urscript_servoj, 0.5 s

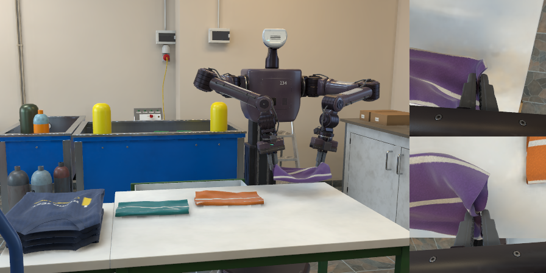R joints 102 37 -116 108 -60 7 -19, 451 -107 916, 0 17 -98, -3 -98 -17, 10. L joints 89 40 -99 105 -72 1 153, 452 105 916, -1 -17 -99, 3 98 -17, 4. Torso joints 753. Base. Camera 2242 -713 1349, -97 16 -16, 16 99 0
servoj([1.7727, 0.6523, -2.0169, 1.8765, -1.0512, 0.1149, -0.3295]) # right
rq_move(231) # right
servoj([1.5478, 0.6911, -1.7269, 1.8306, -1.2552, 0.0168, 2.6748]) # left
rq_move(245) # left
set_torso([0.753])
set_base([0.000, 0.000, 0.0000])

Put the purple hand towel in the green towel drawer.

servoj([1.7746, 0.6614, -2.0175, 1.8856, -1.0503, 0.1118, -0.3302]) # right
rq_move(241) # right
servoj([1.5493, 0.6882, -1.7257, 1.8368, -1.2579, 0.0134, 2.6839]) # left
rq_move(255) # left
set_base([-0.016, -0.028, 0.0020])
